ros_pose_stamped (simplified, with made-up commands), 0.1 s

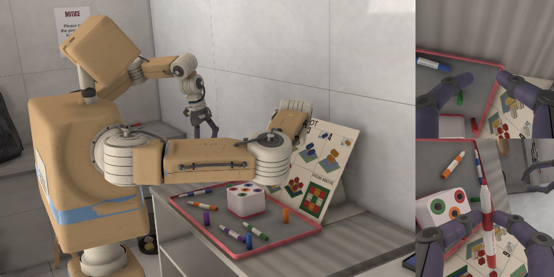R 452 -48 995, -12 84 -53, 30 54 78, 9, tips 0 -10 146, 0 15 146. L 481 269 957, 22 0 -98, 92 32 20, 25, tips 0 21 146, 0 -20 146. Base. Camera -198 -1173 1439, 41 87 -27, 89 -44 -7
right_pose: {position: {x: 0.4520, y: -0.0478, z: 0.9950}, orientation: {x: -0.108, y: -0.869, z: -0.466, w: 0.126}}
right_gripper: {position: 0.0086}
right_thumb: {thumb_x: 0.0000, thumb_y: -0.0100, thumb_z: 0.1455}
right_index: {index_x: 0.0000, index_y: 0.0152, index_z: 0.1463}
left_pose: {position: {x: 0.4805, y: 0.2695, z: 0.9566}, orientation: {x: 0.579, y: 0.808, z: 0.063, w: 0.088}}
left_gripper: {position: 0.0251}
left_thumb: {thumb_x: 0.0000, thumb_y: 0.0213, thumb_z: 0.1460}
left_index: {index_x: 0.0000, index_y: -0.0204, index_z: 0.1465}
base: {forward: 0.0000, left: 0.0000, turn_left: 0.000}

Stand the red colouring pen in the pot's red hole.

right_pose: {position: {x: 0.4504, y: -0.0308, z: 1.0014}, orientation: {x: -0.219, y: -0.824, z: -0.481, w: 0.204}}
right_gripper: {position: 0.0000}
right_thumb: {thumb_x: 0.0000, thumb_y: -0.0026, thumb_z: 0.1424}
right_index: {index_x: 0.0000, index_y: 0.0025, index_z: 0.1413}
left_pose: {position: {x: 0.4808, y: 0.2698, z: 0.9562}, orientation: {x: 0.579, y: 0.808, z: 0.063, w: 0.088}}
left_thumb: {thumb_x: 0.0000, thumb_y: 0.0214, thumb_z: 0.1460}
left_index: {index_x: 0.0000, index_y: -0.0200, index_z: 0.1465}
base: {forward: 0.0000, left: 0.0001, turn_left: 0.000}
